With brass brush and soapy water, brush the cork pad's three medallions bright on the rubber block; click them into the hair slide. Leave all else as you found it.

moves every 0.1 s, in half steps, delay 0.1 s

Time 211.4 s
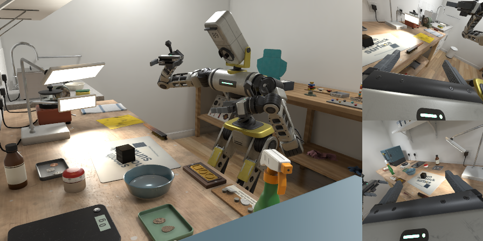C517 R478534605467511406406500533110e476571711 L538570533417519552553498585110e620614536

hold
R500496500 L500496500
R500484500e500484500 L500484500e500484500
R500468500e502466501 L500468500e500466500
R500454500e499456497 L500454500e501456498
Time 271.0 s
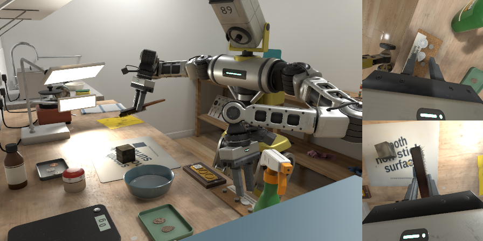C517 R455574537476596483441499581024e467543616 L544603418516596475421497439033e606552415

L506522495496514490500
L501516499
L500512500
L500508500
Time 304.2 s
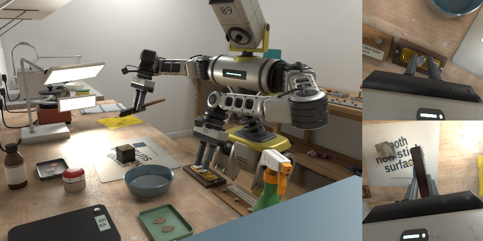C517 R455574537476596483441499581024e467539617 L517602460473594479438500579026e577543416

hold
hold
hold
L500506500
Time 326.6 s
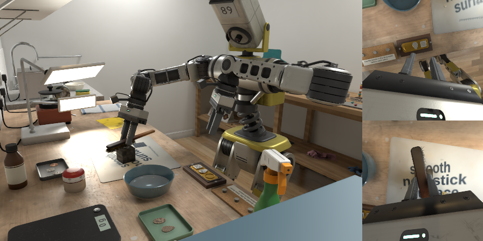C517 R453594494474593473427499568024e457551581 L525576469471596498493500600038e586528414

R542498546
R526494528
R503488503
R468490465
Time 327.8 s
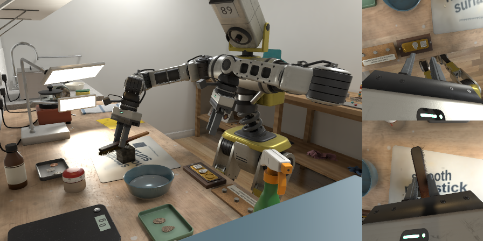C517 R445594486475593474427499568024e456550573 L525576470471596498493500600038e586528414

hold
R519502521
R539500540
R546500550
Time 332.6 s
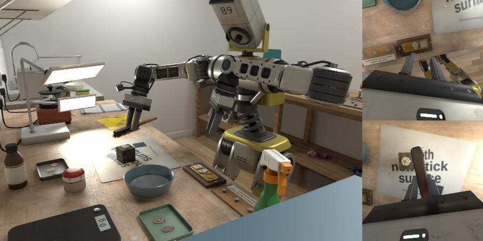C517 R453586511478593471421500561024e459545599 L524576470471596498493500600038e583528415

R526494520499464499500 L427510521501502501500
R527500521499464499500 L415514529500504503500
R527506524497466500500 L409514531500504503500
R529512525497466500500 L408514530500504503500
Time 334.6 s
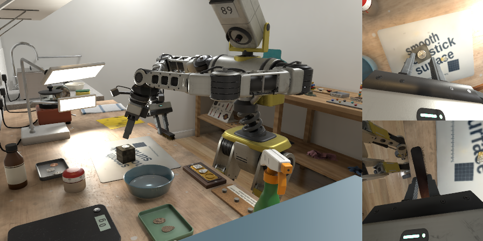C517 R484605546523591467418500443024e481536633 L452587492466594501502500600038e531535453

R500516500
R499508499
hold
hold
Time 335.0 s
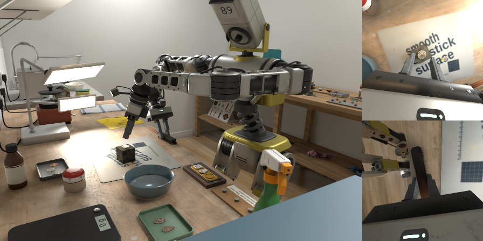C517 R484608546524591467419500442024e481536632 L452587492466594501502500600038e532535453

L489522500
L480544499
L484546501
L493534501
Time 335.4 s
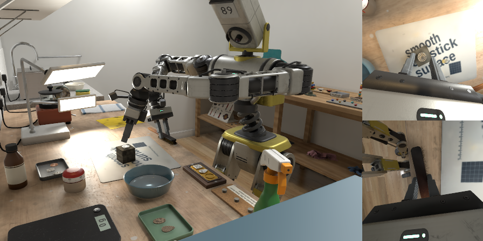C517 R484608546524591467419500442024e481536632 L450593492466594501502500600038e530539456

L497520500
L499510501
hold
L500500500
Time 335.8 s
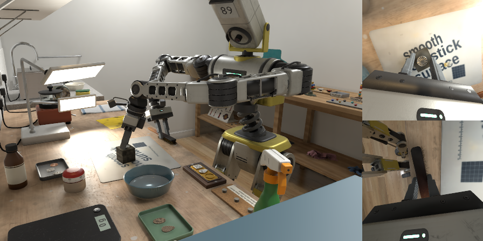C517 R484608546524591467419500442024e481536632 L449597492466594501502500600038e530540456

L500500500500500500462
hold
hold
hold
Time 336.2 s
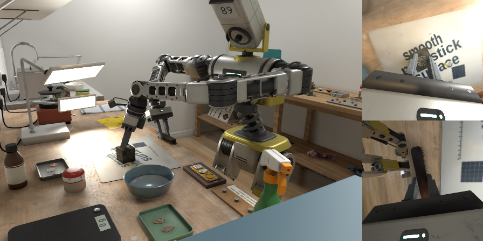C517 R484608546524591467419500442024e481536632 L449597492466594501502500600025e530540456

hold
hold
R500502500500500500522 L504478496
L513458491500496500500
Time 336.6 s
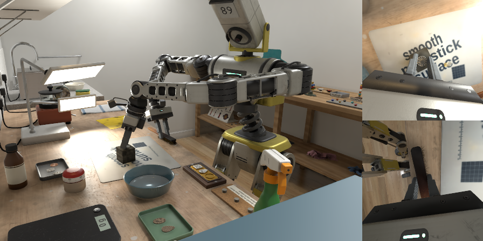C517 R484608546524591467419500442026e481536632 L449596492466594501502500600025e530539456

L541456476500484500500
L567466460500472500500
L583480451500466500500
R500496500 L589494449500464500500
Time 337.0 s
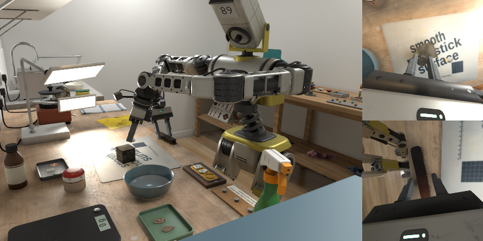C517 R484609546524591467419500442046e481536632 L459588486466594496488500599025e537534443

R500482500 L589500449500464500500
R499464501500500500508 L590500450501464499500
R495444507 L593502450500464497500
R491432514500500500516 L594502452500464497500
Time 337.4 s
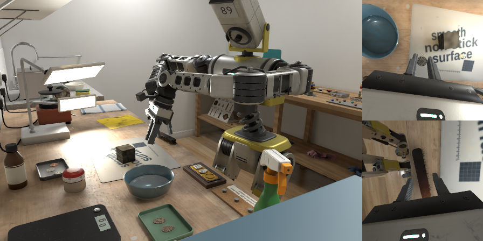C517 R483603546524591467418500442054e483534634 L478587475467594487462499593025e550533431

R482426525 L593502453499466499500
R477426532500500500510 L593504453499466499500
R479436530 L594514455501466499500
R483450523 L594526457501466499500
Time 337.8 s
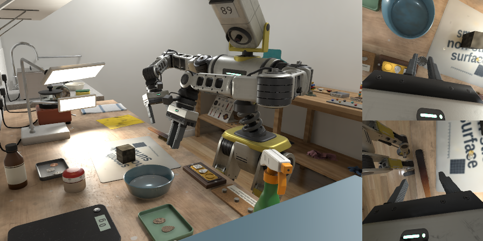C517 R480587552523591467418500442080e490529639 L498588465472594479440500580025e564533421

R491472511 L591536460499468499500
R496492504 L585538463499470499500
L574534468501474499500
L559528476501478499500e546506488
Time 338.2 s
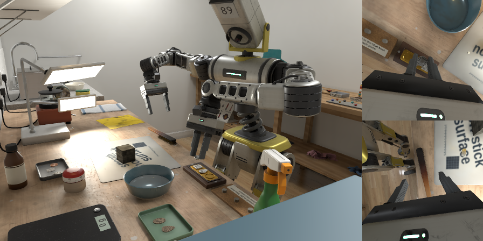C517 R478582554524591467418500442080e492528639 L517595457477594474423500564025e578538416

L533516486499488499500e524504494
R500500500e500504500 Le508502500
L500500500
hold
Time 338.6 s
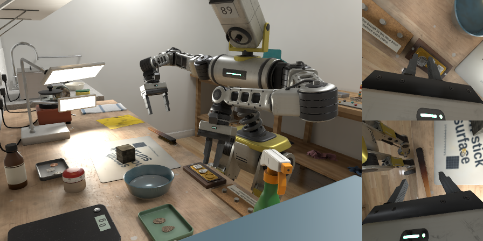C517 R478582554523591467418500442080e492529640 L524598454480594472419500558025e581538415

hold
L498516491
L494532484
L496532487
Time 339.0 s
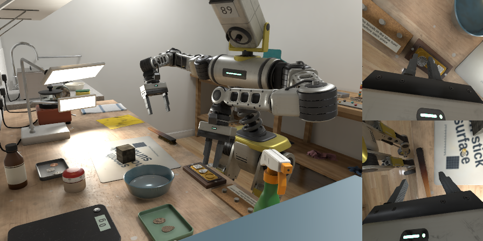C517 R478582554524591467418500442080e492529640 L523600453480594472419500558025e582540415

L499522496
L500516500
L500516500
L500510500
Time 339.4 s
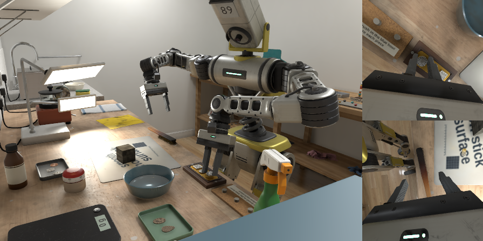C517 R478582554524591467418500442080e492529640 L523605452480594472419500558025e582542415

hold
hold
L501504501501500499510
L501504501501500499505
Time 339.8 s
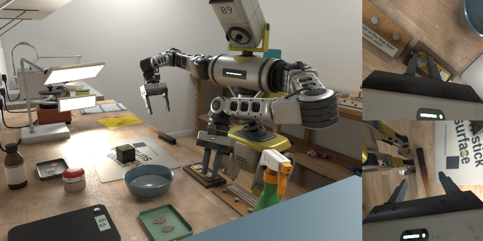C517 R478582554524591467418500442080e491529639 L522606452480594472419500559028e582542415

L500502500
hold
L500494497
L499480496
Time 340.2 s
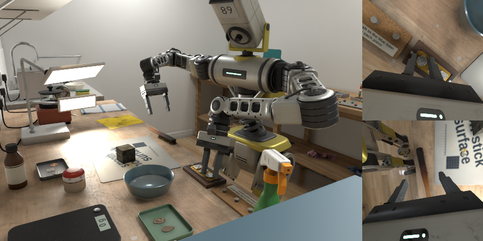C517 R478582554524591467418500442080e492529640 L523606452480594473419500559031e582542415

L497476497500500500470
hold
hold
hold
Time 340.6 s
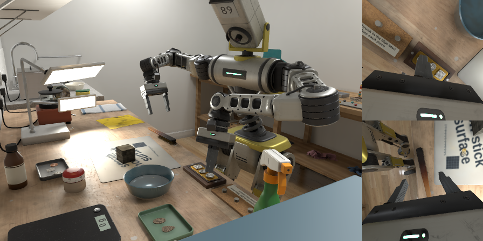C517 R478582554524591467418500442080e492529640 L522602452480594473419500559000e582541415

L500504500
L500508500
L500514500
L500520500
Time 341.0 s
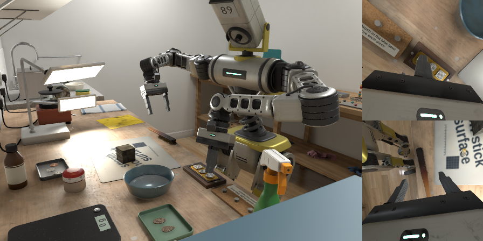C517 R478582554524591467418500442080e492529640 L522603452480594473419500559000e582541415

L500522500
L500524500
L500532500e494508503
L500538500501500499500
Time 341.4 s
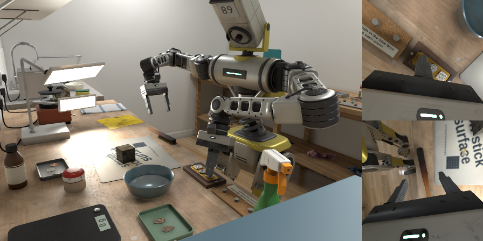C517 R478582554523591467418500442080e491529639 L522605452479594472419500558000e582542415

L500538500
hold
hold
L500520500
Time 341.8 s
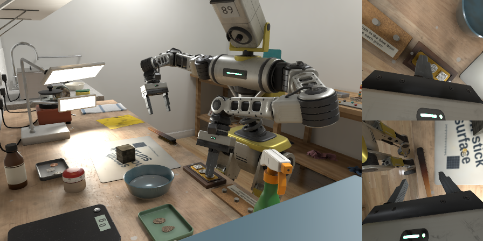C517 R478582555523591466418500442080e491529639 L522605452479593471419500558000e582542415

L500496497504500496510
L500464494503500497508
L502432485501500501521
L510424466501502501500
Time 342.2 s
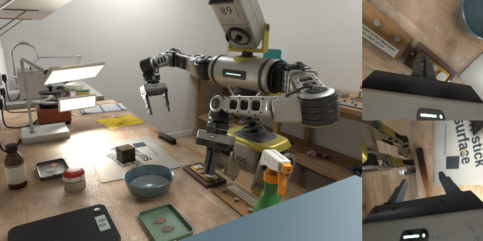C517 R478582554524591467418500442080e491530640 L522600451480594472419500559009e584538414

L515434445500504500540
L526448430500504500500
L536458424500504500519
L544462424500504500500e597486506
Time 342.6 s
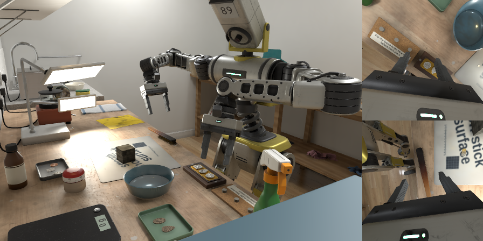C517 R478582554524591467418500442080e492529640 L527587438479594473420500560078e601533413

L550462430499504501500e591488514
L548466443500504500500e580494516
L542474457499504499500e563496516
L525486477e535502509
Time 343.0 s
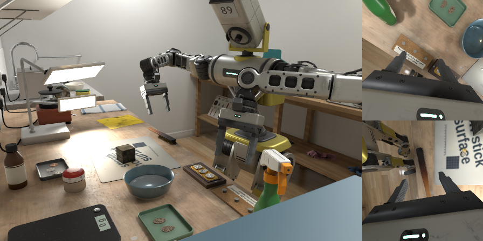C517 R478582554524591467418500442080e492529640 L537579424478594474422499563080e619531416

Le510504502
L500502500
L497500500500500500500
hold
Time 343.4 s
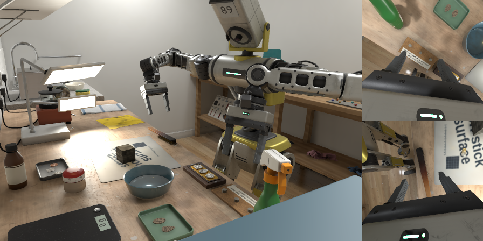C517 R478582554524591467418500442080e492529640 L539578423478594473423500563080e620531417

L500500500
hold
hold
hold
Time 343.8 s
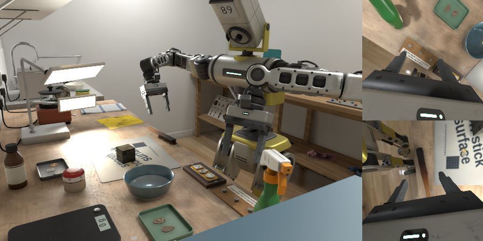C517 R478582554524591467418500442080e492529639 L539578423478594473423500563080e620531417

hold
hold
hold
hold
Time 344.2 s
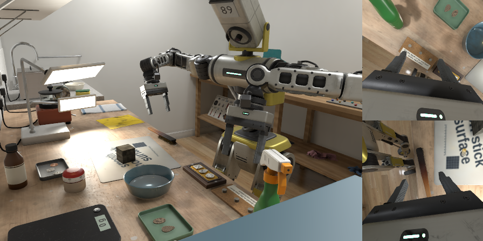C517 R478582554524591467418500442080e491529639 L539578423478594473423500563080e620532417

hold
hold
hold
hold
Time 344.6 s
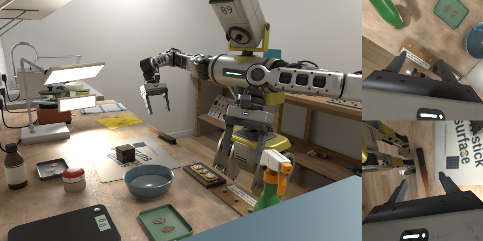C517 R478582554524591467418500442080e491529640 L539578423478594473423500563080e620532417

done
